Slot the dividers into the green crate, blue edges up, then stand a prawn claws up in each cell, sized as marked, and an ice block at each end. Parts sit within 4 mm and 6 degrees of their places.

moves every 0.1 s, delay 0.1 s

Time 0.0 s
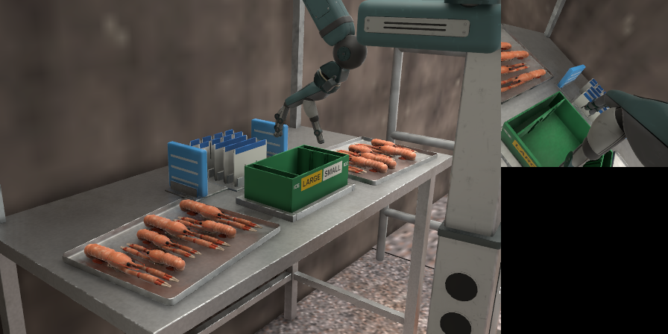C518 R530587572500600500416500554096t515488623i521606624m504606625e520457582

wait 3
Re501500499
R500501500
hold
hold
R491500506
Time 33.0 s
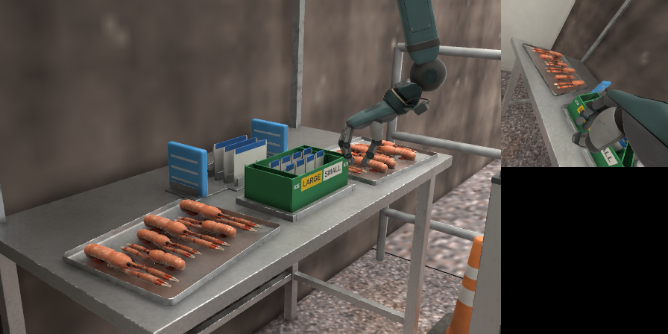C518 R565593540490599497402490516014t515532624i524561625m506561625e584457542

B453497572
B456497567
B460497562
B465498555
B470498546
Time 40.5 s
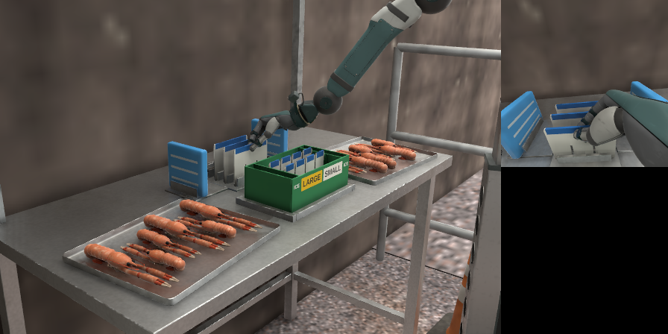C518 R502604605437568464450499587000t515540625i516554626m506544569e606504585

hold
R500492499
R500480500
R499468500
R500462500t500505498
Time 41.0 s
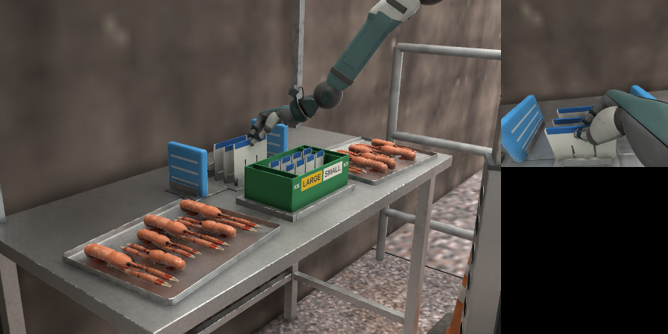C518 R502596605436568464450500587000t515541625i516555626m506544568e605494585

R500459500
R500459499t500505499
R500460499
R500461499
R500467499
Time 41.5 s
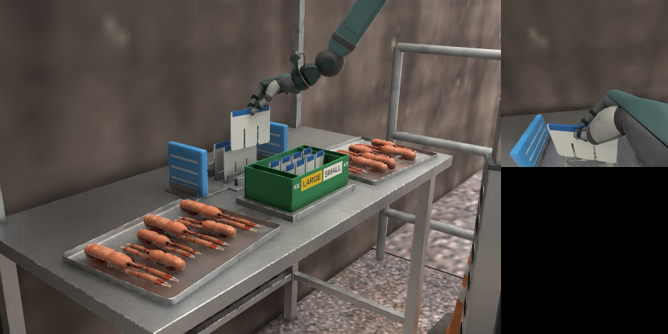C518 R502575605436568464450500587000t515541625i516555626m506544568e604472586

R499476499
R499488499
hold
hold
B500500499
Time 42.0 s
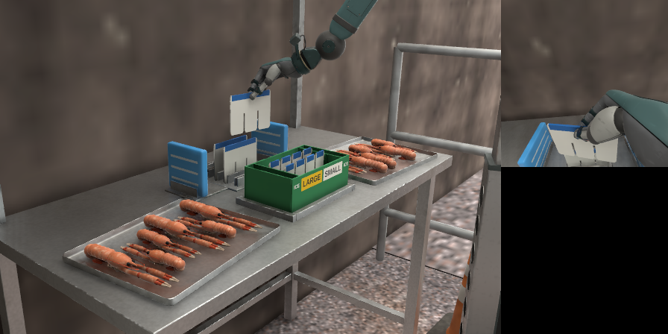C518 R502568605437568464450500587000t515541625i516555626m506544568e605466585

B503500497
B509500491
B516500485
B522500479
R500500499 B528499474
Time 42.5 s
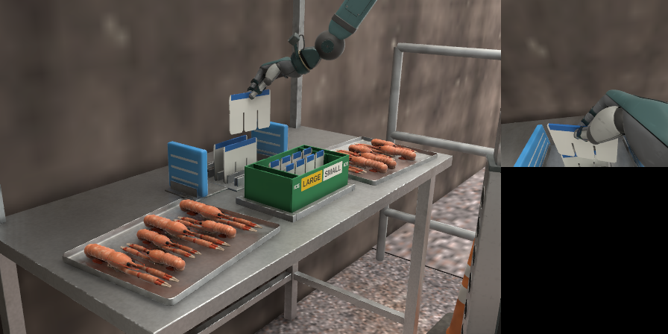C518 R501568607435568466454500589000t515541625i516555626m506544568e603466583

B534499468
R500500501 B540499463
B545498458
R500500500 B550498452
B554497449
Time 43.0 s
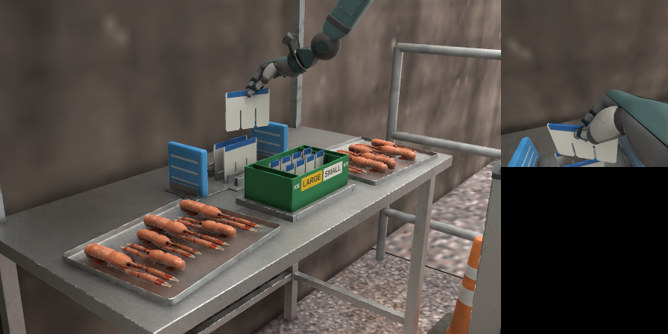C518 R500568615431568476468500595000t515541625i516555626m506544568e597466575

B558497445
B562497441
R499500500500500500500 B566496439
B569496435
B571496433
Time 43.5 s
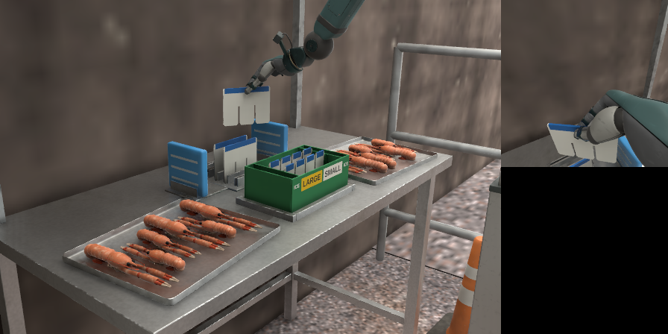C518 R499568626427568493490500599000t515541625i516555626m506544568e585466565

B572495432
B573495430
B573495432
B573495432
B573495432
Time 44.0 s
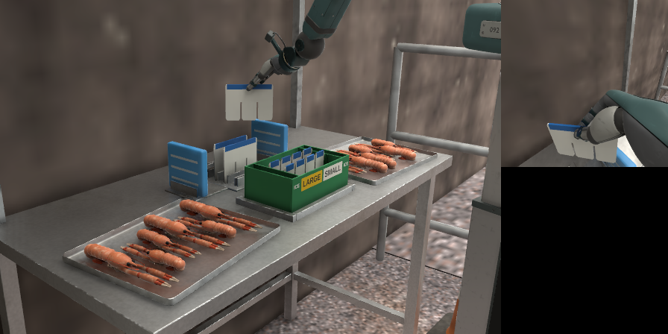C518 R502568638428568512516500599000t515541625i516555626m506544568e569466557

B572495434
B570495435
B567495437
B564496441
B560496445
